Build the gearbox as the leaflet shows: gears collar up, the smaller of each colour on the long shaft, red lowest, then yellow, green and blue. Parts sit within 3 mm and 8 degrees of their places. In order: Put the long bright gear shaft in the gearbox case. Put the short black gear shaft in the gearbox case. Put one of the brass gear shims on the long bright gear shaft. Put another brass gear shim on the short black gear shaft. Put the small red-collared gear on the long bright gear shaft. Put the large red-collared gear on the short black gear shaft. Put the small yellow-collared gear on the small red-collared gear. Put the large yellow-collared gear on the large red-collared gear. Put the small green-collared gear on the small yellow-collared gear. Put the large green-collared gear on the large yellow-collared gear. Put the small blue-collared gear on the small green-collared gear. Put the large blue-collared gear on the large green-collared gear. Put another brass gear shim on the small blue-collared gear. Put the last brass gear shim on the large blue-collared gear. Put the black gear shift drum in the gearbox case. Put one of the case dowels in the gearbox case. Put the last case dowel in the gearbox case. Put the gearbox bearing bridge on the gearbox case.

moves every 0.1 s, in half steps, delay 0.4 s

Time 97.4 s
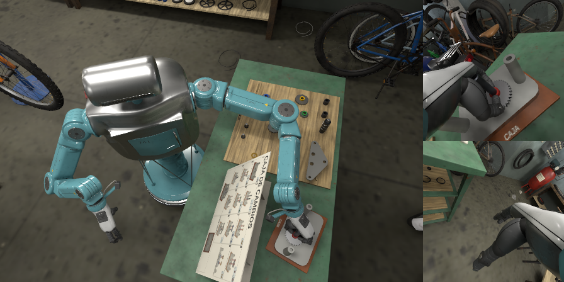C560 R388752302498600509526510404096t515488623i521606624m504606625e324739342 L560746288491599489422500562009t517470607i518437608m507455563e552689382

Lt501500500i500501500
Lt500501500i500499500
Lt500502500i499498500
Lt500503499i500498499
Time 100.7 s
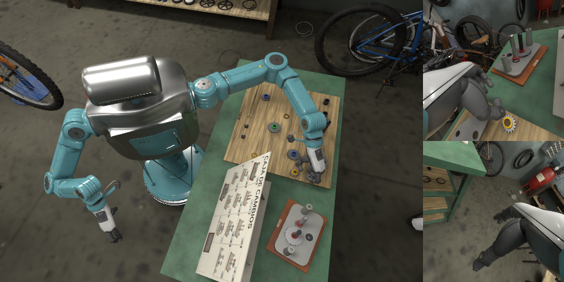C560 R388752303498600509526510404096t515488623i521606624m504606625e324739343 L575735344473595483447501585017t517475606i517431607m507457574e549686440

L500502502
hold
hold
L495516497
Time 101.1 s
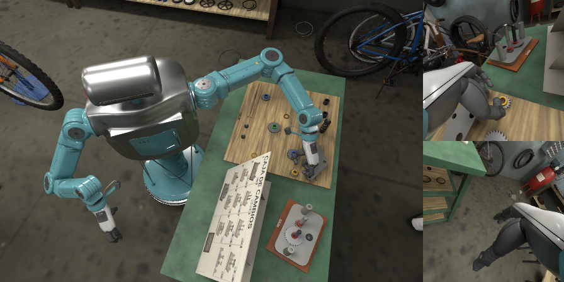C560 R388752303498600509526510404096t515488623i521606624m504606625e324739343 L573742352470594483452500587017t517475606i517431607m507457574e546687446

L491532495500502500500
L493540495
L495540497
L498534498
L500524500
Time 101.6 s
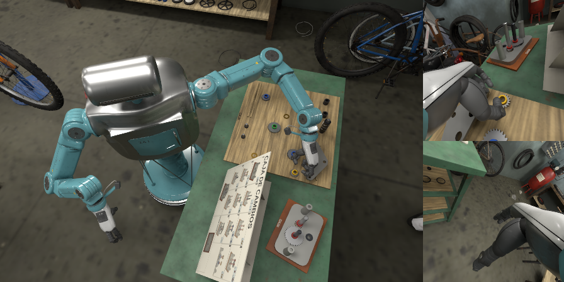C560 R388752303498600509526510404096t515488623i521606624m504606625e324739343 L573743352470594483451500587017t517475606i517431607m507457574e546687446

L500512500
hold
hold
Lt501497500i500502500
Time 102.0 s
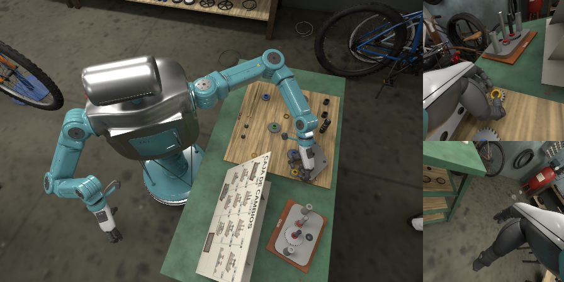C560 R388752302498600509526510404096t515488623i521606624m504606625e324739343 L572751352470594483452500588017t517475606i517431607m507457574e547687444

Lt501495500i500505500
hold
Lt500497500i500505500
Li501505500
Lt499502500i500500501
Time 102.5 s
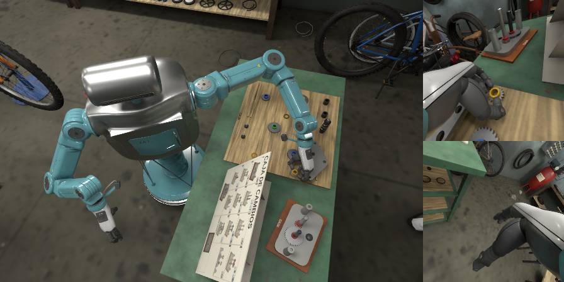C560 R388752302498600509526510404096t515488623i521606624m504606625e324739343 L572753352470594483452500588015t517474606i517432607m507457574e547687444

Lt500496497i501505497m500500499
Lt501488494i502512493m500500497
Lt502483492i503516490
L500496500m500500497
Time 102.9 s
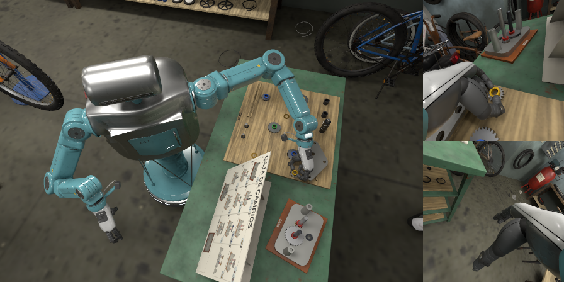C560 R388752302498600509526510404096t515488623i521606624m504606625e324739343 L572753352470594483452500588009t518471607i518437608m507457574e547687444

L500492500t502482491i503518490m500500497
L500486500t502482491m500500497
L500480500i502518491m500500497
L500476500t503481490m500500497e495504509
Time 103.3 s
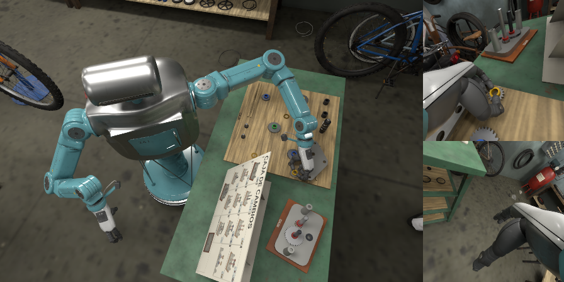C560 R388752303498600509526510404096t515488623i521606624m504606625e324739343 L572753352470594483452500588008t517470606i518437607m507457571e547687444

L500476500t503485492i499514492m500500497
L500486500t503489494i500511494m500500497
L500496500t502492495i499508495m500500497
Lm500499498
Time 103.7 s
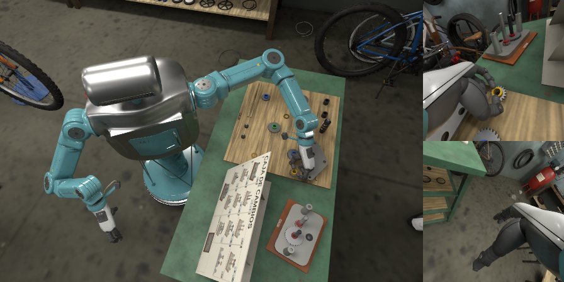C560 R388752302498600509526510404096t515488623i521606624m504606625e324739343 L572749352470594483452500588007t516470607i521439608m507456568e547687445

Lm500499498
L500500502500498500500
L497502505502492500500
L492504510500486500500
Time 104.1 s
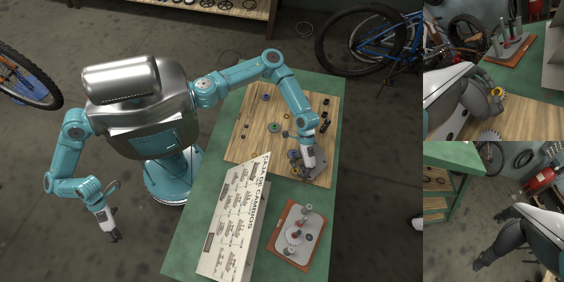C560 R388752302498600509526510404096t515488623i521606624m504606625e324739343 L572747352470594483452500588007t517469607i519438608m507456564e547687445

L488508514500482500500t502491495i502510495
L487510517500478502500
L486508515498478502500t501490495
L488506512498480500500i501511494
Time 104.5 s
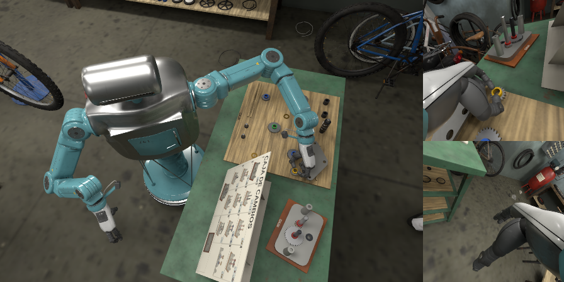C560 R388752302498600509526510404096t515488623i521606624m504606625e324739343 L571747352470594483449500586007t518469607i518438608m507455562e546687446

L490506510500484500500t501489494
L493506507500488500500t502489494i502512494
L497506505
L498510502
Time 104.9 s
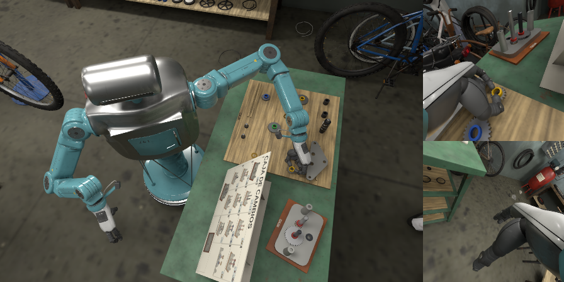C560 R388752302498600509526510404096t515488623i521606624m504606625e324739343 L568749355473594478436500577007t518469607i519438608m507455562e544685450

L500510500t502488494i502513493
L500508500t501491496i501510495
L500504500t500497498i500504498
Lt500501500i500499500
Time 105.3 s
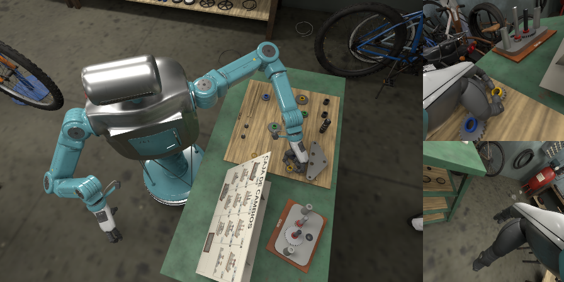C560 R388752302498600509526510404096t515488623i521606624m504606625e324739343 L567750357474594476431500572007t518469607i519438608m507455562e542684452

Lt500502500i500498500
Lt500503500i500497500
Lt500503500i500496500m500500501
Lt499508500i499492499m500501506
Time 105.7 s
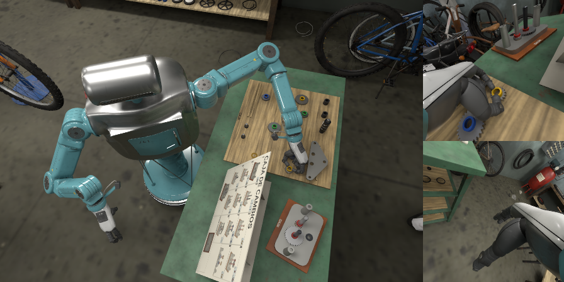C560 R388752303498600509526510404096t515488623i521606624m504606625e324739343 L567752357474594476431500572008t518469607i518438608m507455562e542684452

hold
Lt499504500i498495500m500500506
Li499498500m500500506
Lm500500505
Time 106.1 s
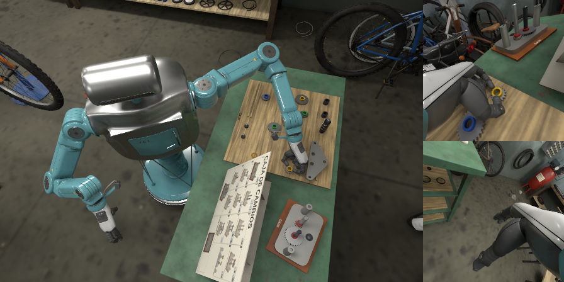C560 R388752302498600509526510404096t515488623i521606624m504606625e324739343 L567752357474594476431500572013t518473607i518434608m507455563e542684452

Lm500500504
hold
hold
hold
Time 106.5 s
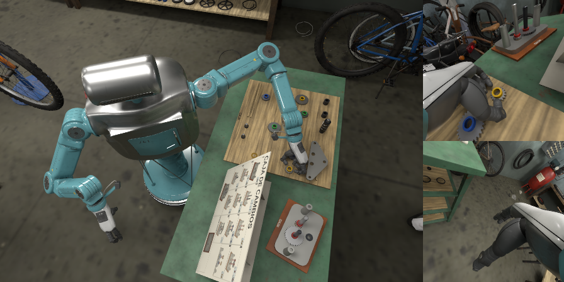C560 R388752302498600509526510404096t515488623i521606624m504606625e324739343 L567752357474594476431500572021t517478607i517428608m507456571e542684452

hold
L500482500t500499499i500501499
L500464500t500495499i500504499m500500499
L500454500502500500500t500499499i500501500m499500500e493502507
L502454502t501495499i501504499m500500498
L502470500t500500501i500500501m500500501
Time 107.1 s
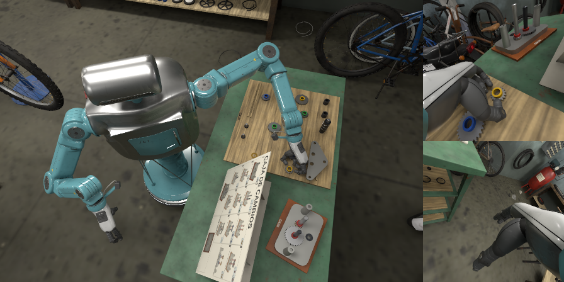C560 R388752302498600509526510404096t515488623i521606624m504606625e324739343 L567751357474594476431500572021t517478607i517428608m507456574e542684452

L502490502500500498500t500499500i500502500m500501500
L500500500t500502501i500499501m500500501
Lt500501500i500499500
L500500500
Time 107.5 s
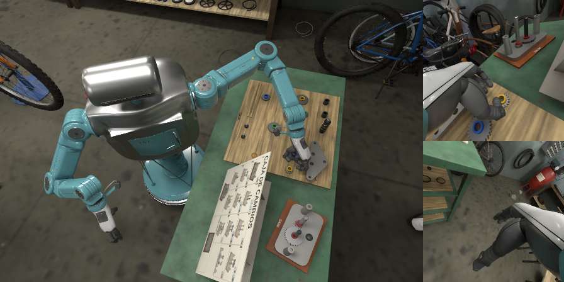C560 R388752302498600509526510404096t515488623i521606624m504606625e324739342 L568742357475594476431500572015t517474606i517431607m506456573e541684454

hold
L500502500
L497516496
L495532495
L495540495
L495542497
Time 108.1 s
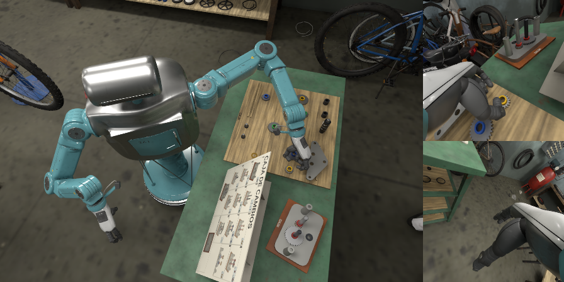C560 R388752302498600509526510404096t515488623i521606624m504606625e324739342 L568742357475594476431500572017t517475606i517430607m506456574e541684454

L498534498
L500524500
L500512500
hold
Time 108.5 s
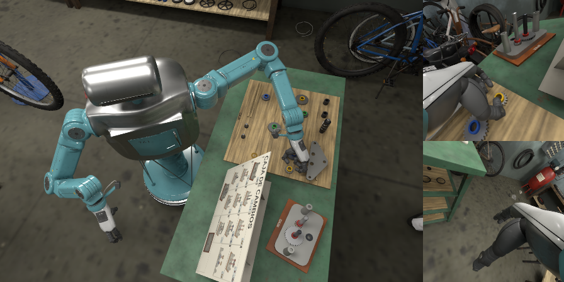C560 R388752302498600509526510404096t515488623i521606624m504606625e324739342 L567747356475594476431500572017t517475606i517430607m506456574e542684453

hold
Lt501497500i500502500
Lt501495500i500505500
hold
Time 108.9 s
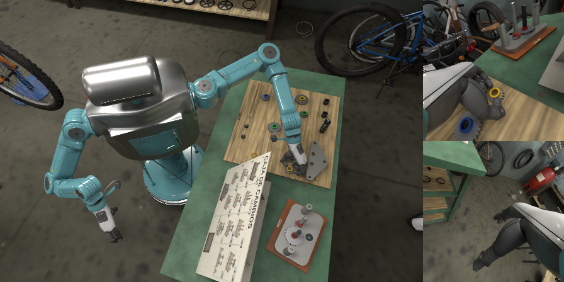C560 R388752302498600509526510404096t515488623i521606624m504606625e324739342 L567753356475594476431500572017t517475606i517430607m506456574e543684451

Li500505500
Li501505500
Lt500499500i501505500
Lt500499499i501503499
Lt500491495i501508495m500500497
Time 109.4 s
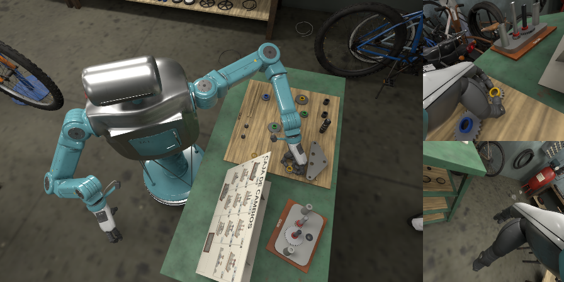C560 R388752302498600509526510404096t515488623i521606624m504606625e324739342 L567753356475594476431500572011t518472607i517434608m506456574e543684451

Lt501484492i502514491
Lt502483492i503515491m500500497
Lt502481491i504518490m500500497
L500496500m500500497
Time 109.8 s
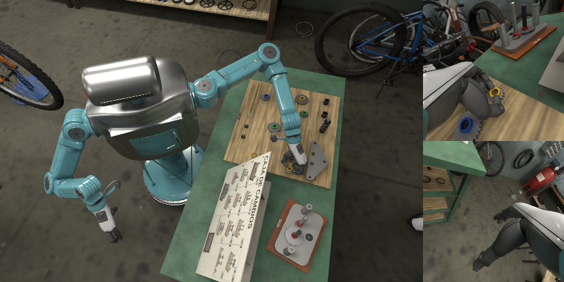C560 R388752302498600509526510404096t515488623i521606624m504606625e324739342 L567753356475594476431500572009t518471607i518438608m506456574e543684451

L500492500t502481490m500500497
L500486500i504518489m500500497
L500480500
L500476500m500500497e495504507
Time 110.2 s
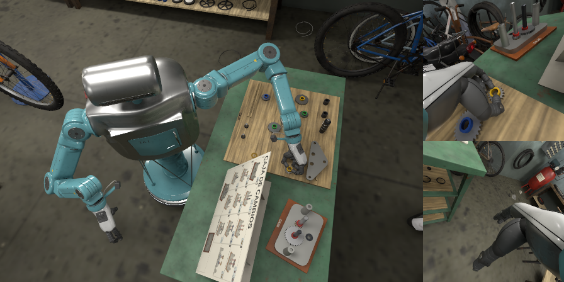C560 R388752303498600509526510404096t515488623i521606624m504606625e324739342 L567753356475594476431500572008t518470606i519438608m506456570e543684451

L500478500
L500486500
Lm500499498
hold
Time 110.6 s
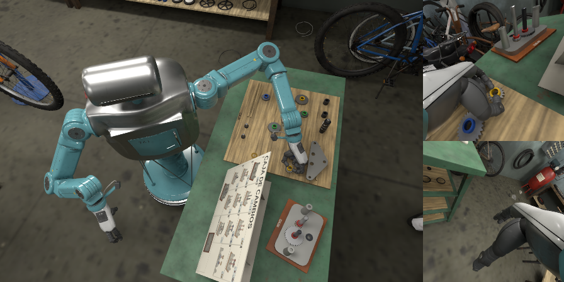C560 R388752302498600509526510404096t515488623i521606624m504606625e324739342 L567750356476594476431500572008t518470607i518438608m506456567e542684452

hold
L506480489
L514462475500500502500
L524452453502500502500
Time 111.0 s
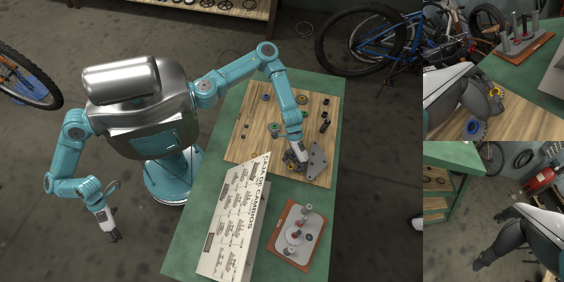C560 R388752302498600509526510404096t515488623i521606624m504606625e324739343 L567747356475594476431500572008t518470607i518438608m506456564e542684453

L534450435
L537450423
L536450417
L529450412
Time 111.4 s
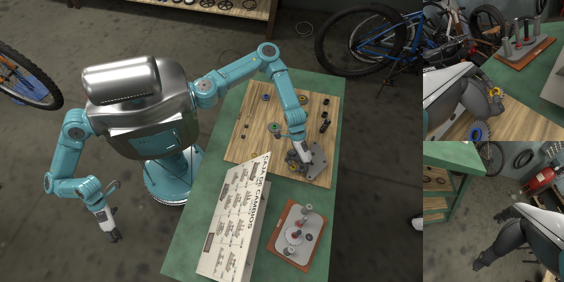C560 R388752303498600509526510404096t515488623i521606624m504606625e324739343 L569742352475594477431499572008t518470607i518438608m506455563e543684451

L519450409500498500500
L504450408
L492450408500500500500
L483452412500500500500
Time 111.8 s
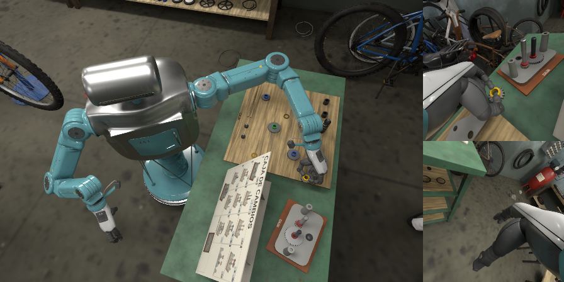C560 R388752303498600509526510404096t515488623i521606624m504606625e324739343 L576731336474594477431499572008t518470607i518438608m506455563e551684437

L476456417
L475464427500500500500e502486427
L478474441
L484488456
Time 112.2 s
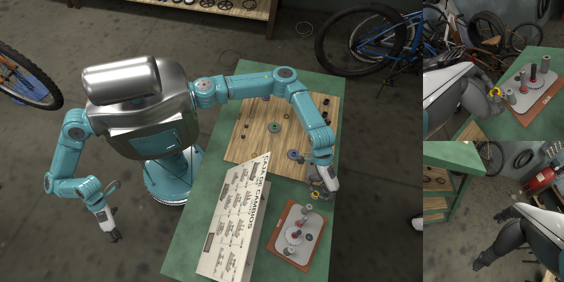C560 R388752302498600509526510404096t515488623i521606624m504606625e324739343 L576720316473594478431498572008t518470607i518438608m506455563e556684418

L489500471
L493502485
hold
hold
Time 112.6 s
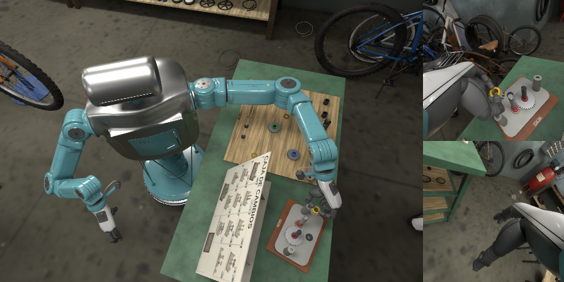C560 R388752302498600509526510404096t515488623i521606624m504606625e324739342 L571714301473594478431497572008t518470607i518438608m506455563e556682402

hold
L492512499
L484524501
L482530501
L484530501
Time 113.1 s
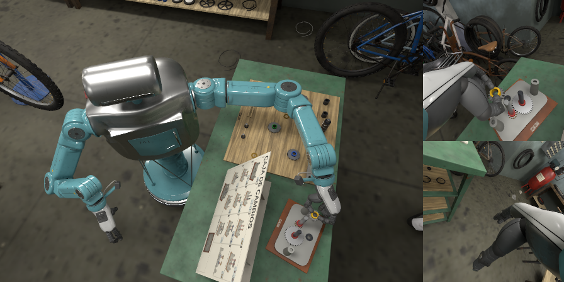C560 R388752302498600509526510404096t515488623i521606624m504606625e324739342 L570714299473594478431497572008t518470607i518438608m506455563e556682398

L490528500
L496520499
L500510500
hold
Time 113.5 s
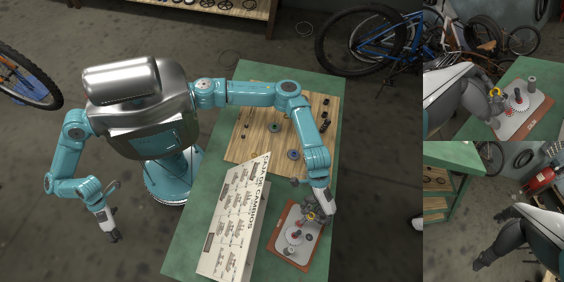C560 R388752302498600509526510404096t515488623i521606624m504606625e324739342 L568718299473594478431498572008t518470607i518438608m506455563e556683399

hold
hold
L500516500
L500534500
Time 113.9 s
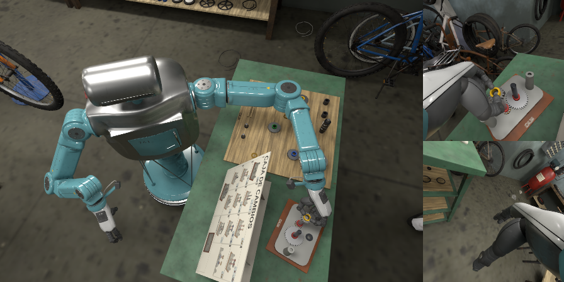C560 R388752302498600509526510404096t515488623i521606624m504606625e324739342 L566722299473594478431497572008t518470607i518438608m506455563e556684400

L500552500
L500560500
L500562500
L500558500
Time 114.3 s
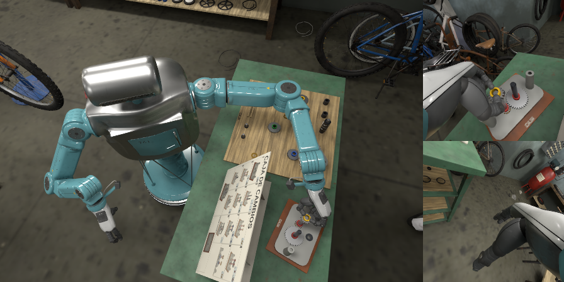C560 R388752302498600509526510404096t515488623i521606624m504606625e324739342 L566725299473594478431497572008t518470607i518438608m506455563e556684400

L498546500
L500532500
L500516502
hold
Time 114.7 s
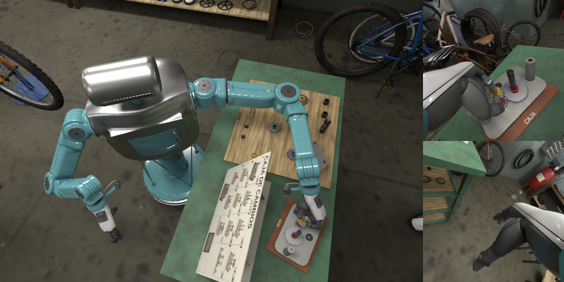C560 R388752302498600509526510404096t515488623i521606624m504606625e324739342 L566737299473594478431497572008t518470607i518438608m506455563e556688400

hold
hold
L500502500t500490495i502510495
Lt499500500i500501500
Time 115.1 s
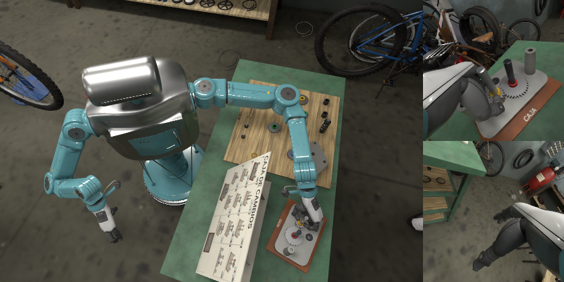C560 R388752302498600509526510404096t515488623i521606624m504606625e324739342 L566743299473594478431498572008t518470607i518438608m506455563e556689400

Lt500501500i500499500
Lt500502500i500498500
Lt500503500i500498500
Lt500503500i500497500
Lt499504500i499496500
Lt499502500
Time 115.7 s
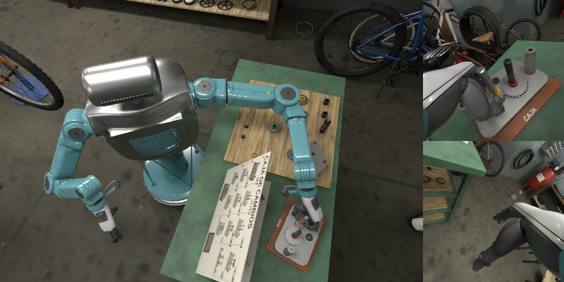C560 R388752303498600509526510404096t515488623i521606624m504606625e324739342 L566743299473594478431498572009t518471607i518438608m506455563e556689400

Lt500501500
hold
Lt500499500i500499500m500501505
Lm500502507
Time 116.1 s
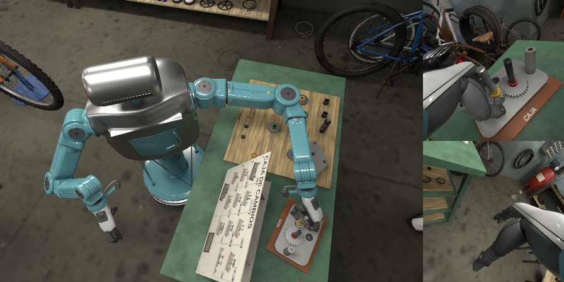C560 R388752303498600509526510404096t515488623i521606624m504606625e324739342 L566743299473594478431497572014t518474607i518434608m506455563e556689400

L500490500m500502507
L500472500t499500499m500500506
L500450500t499500499m500499504e501480504
L500428498m500499503
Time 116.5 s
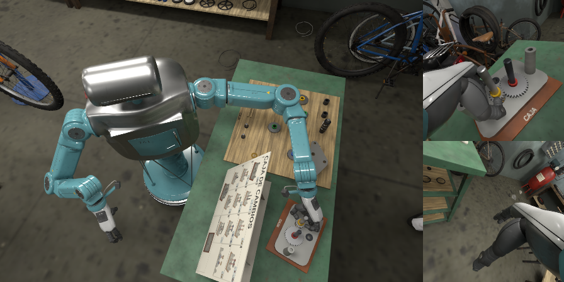C560 R388752302498600509526510404096t515488623i521606624m504606625e324739342 L566743299473594478431497572016t518475607i517432608m506456564e556689400

L500416500
L500414502
L505412515t500501500i500499500
L508412537502502500500
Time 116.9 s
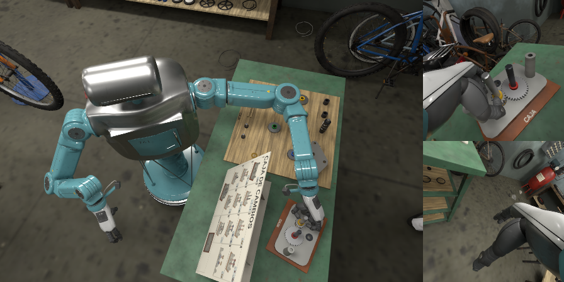C560 R388752302498600509526510404096t515488623i521606624m504606625e324739342 L566737299473594477431498572015t517475606i517432608m506457573e556688400

L513428565504504497500
L517456588504506497500
L522484602504506497500
L523502608504506497500
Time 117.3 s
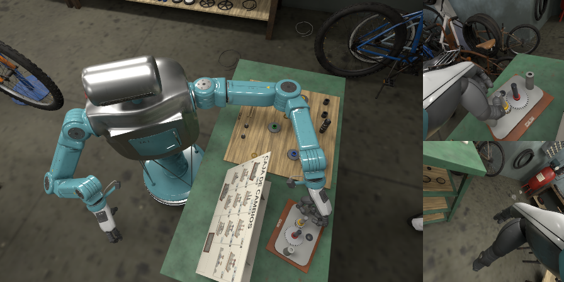C560 R388752302498600509526510404096t515488623i521606624m504606625e324739343 L567719300473594477431498572016t517475606i517431608m506456574e556683401

L523514608504506497500
L522522606502506498500
L522526604502504498500e473516590
L520526606504504497500e466520585
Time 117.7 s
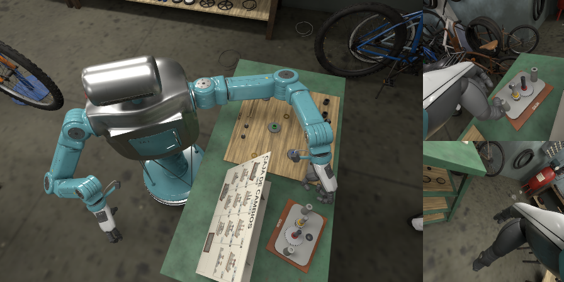C560 R388752302498600509526510404096t515488623i521606624m504606625e324739343 L570709317475595480433498574017t517475606i517431608m506456574e556682415

L520524606504506497500e464518575
L522524606504506497500
L522524604502506498500
L520526606504504497500
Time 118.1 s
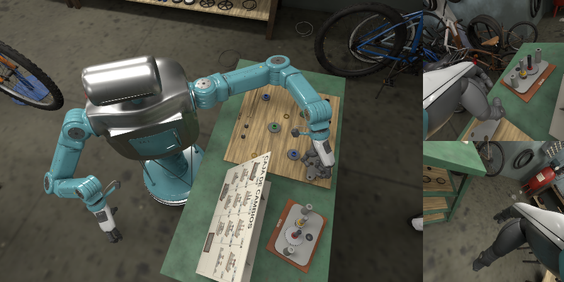C560 R388752302498600509526510404096t515488623i521606624m504606625e324739343 L575713340477596482436498577017t517475606i517431608m506456574e551685435

L522526606504504497500e455518555
L522524606504506497500e457522546
L522524604502506498500e457522542
L522524604502504498500e458516538
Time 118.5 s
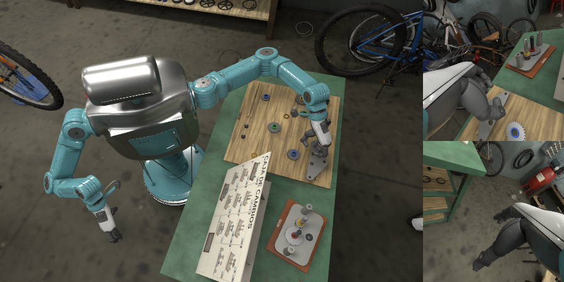C560 R388752303498600509526510404096t515488623i521606624m504606625e324739343 L580718363478596485439499579017t517475606i517431608m506456574e543688452

L520526606504504497500e463516531
L522526606503506495500e468518524
L522524606503506495500
L522524606504504497500
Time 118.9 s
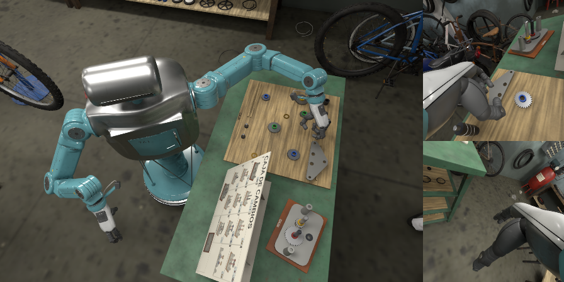C560 R388752302498600509526510404096t515488623i521606624m504606625e324739343 L585723386480597487442499581017t517475606i517431608m506456574e533693462

L520524604504504497500
L520526604501506496500
L522526604501506496500
L522526602504504497500
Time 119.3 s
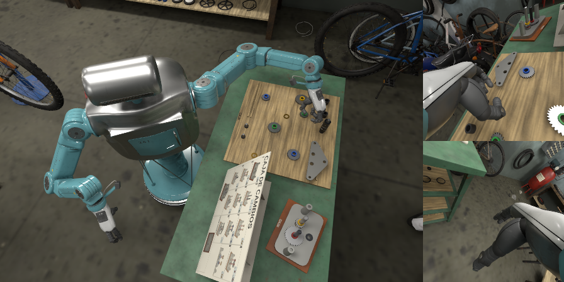C560 R388752303498600509526510404096t515488623i521606624m504606625e324739343 L589729409482598489445499583017t517475606i517431608m506456574e525696468

L520526590504504497500
L517524576504504497500
L512524559
L509522541502502498500
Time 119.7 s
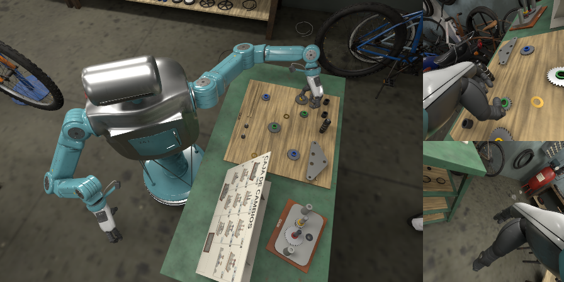C560 R388752303498600509526510404096t515488623i521606624m504606625e324739343 L594734431484598490448500585017t517475606i517431608m506456574e523698470

L506516523
hold
L500502502502500500500
L500500500
